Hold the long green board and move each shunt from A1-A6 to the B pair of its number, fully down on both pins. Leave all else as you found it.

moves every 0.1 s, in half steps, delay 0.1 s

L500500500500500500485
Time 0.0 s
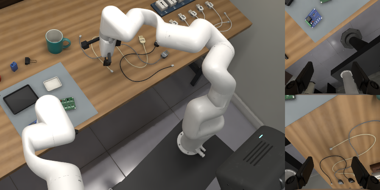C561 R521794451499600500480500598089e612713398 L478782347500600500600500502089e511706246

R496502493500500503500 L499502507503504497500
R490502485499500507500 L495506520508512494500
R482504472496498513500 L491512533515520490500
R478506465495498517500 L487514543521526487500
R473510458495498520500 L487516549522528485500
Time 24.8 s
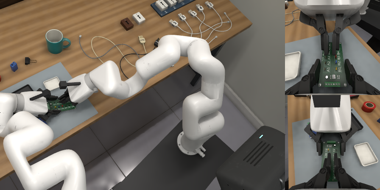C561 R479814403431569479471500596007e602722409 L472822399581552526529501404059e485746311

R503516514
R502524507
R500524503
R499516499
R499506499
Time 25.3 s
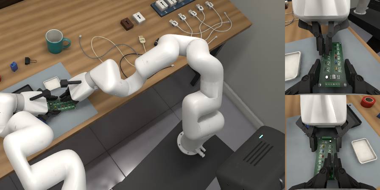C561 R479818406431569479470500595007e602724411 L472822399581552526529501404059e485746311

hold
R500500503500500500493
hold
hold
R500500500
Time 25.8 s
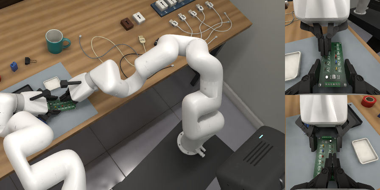C561 R479819406431569478470500595002e601725412 L472822399581552526529501404059e485746311

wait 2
R500494500
R499488501
R500482500
R500480497
R505488489
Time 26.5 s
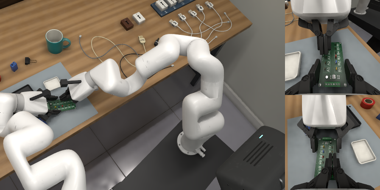C561 R479816406431569479470500595002e602724411 L472822399581552526529501404059e485746311

R509500476
R510502471
R509506473
R505508480
R502510489
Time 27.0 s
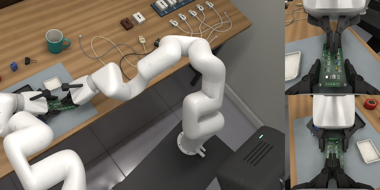C561 R481816400431569479470500595002e603722410 L472822399581552526529501404059e485746311

R500508497
R500506500
R500506500
R500508500
R500510500
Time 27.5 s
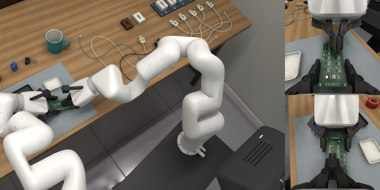C561 R481817400431569479470500595002e603724411 L472822399581552526529501404059e485746311

R503510500
hold
R503508500
hold
hold
hold
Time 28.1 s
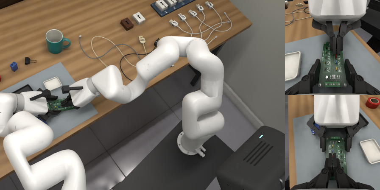C561 R481818399431569479470500595002e603725413 L472822399581552526529501404059e485746311

R503508500
R503512500
R503516500
R503520500
hold
hold
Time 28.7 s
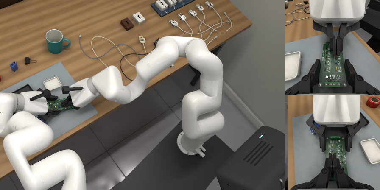C561 R481819399430569479470499595002e602726414 L472822399581552526529501404059e485746311

R500500500500500500500
hold
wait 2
R499500501500500500510
hold
hold
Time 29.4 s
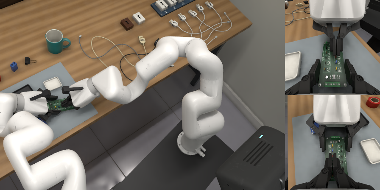C561 R481819399430569479470499595007e602726414 L472822399581552526529501404059e485746311

R500490500500500497500
R500476500
R500470508499500499492
R506480522
R507490537
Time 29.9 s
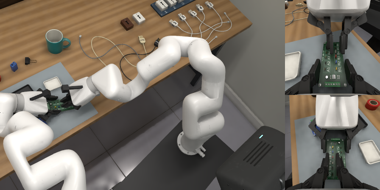C561 R481815399431569478470500595013e603722409 L472822399581552526529501404059e485746311

R505496535
R505510527
R505518518
R502522504
R501522501
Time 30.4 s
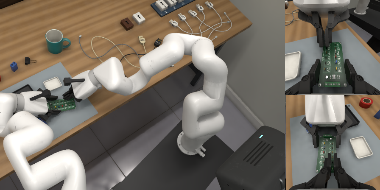C561 R483816407431569478470500595006e605722411 L472822399581552526529501404059e485746311

R500516500
hold
R499502499
R500502500500500500494
hold
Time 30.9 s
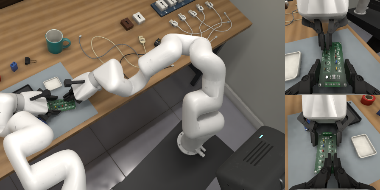C561 R483819407431569478470500595006e605724413 L472822399581552526530501404059e485746311

R500500500
hold
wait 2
R500494500
R500488500
R500482500
